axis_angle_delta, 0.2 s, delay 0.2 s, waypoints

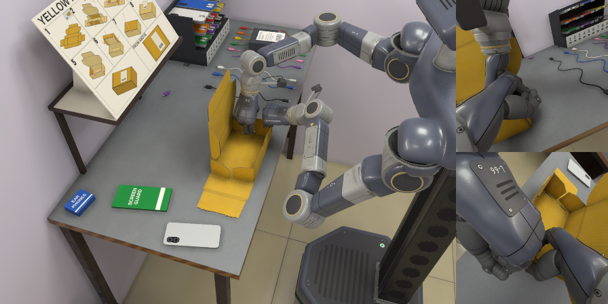R 515 -112 36, -1 -35 -94, 3 94 -35, 14, tips 16 34 123, 23 62 124, 8 62 123, -10 43 56, -22 42 51. L 458 -140 49, 26 -35 -90, -96 3 -29, 0, tips 35 -65 102, 20 -42 63, 5 -40 63, -10 -37 58, -22 -38 55. Base. Camera 273 907 1005, 21 -65 -73, -96 -29 -2

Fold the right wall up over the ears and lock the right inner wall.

right position: 0.2 -0.2 0.7; rotation: 1.00 0.01 0.00 3.6; gripper: 1.2; thumb: 0.0 0.1 0.0; index: 0.0 0.0 0.0; middle: 0.0 -0.1 -0.1; ring: 0.1 0.0 0.1; little: 0.1 -0.1 0.1
left position: 0.2 0.1 -1.8; rotation: -0.78 0.56 0.29 1.4; thumb: 0.0 0.0 0.0; index: 0.0 0.0 0.0; middle: 0.0 -0.1 0.8; ring: 0.0 0.1 0.2; little: 0.0 0.0 0.1
base: 0.1 0.0 0.0
